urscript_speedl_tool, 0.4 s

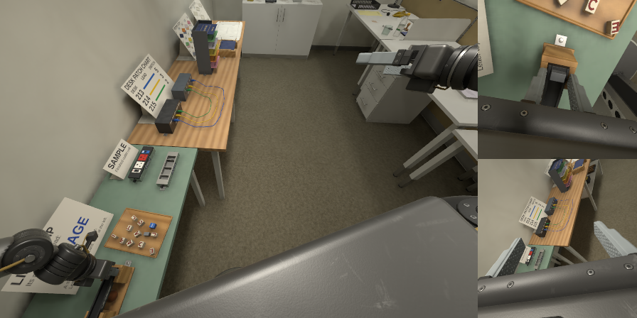R 314 204 419, -46 36 81, 87 37 33, 110. L -446 738 69, 1 100 0, 100 -1 -8, 34. Camera 844, 0 80 60, 100 0 0

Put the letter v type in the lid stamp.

speedl(in_tool([0.000, 0.000, 0.000, 0.00, 0.00, 0.00]), a=5) # right
rq_move(0) # right
speedl(in_tool([0.000, -0.002, -0.037, 0.02, 0.02, -0.02]), a=5) # left
rq_move(176) # left
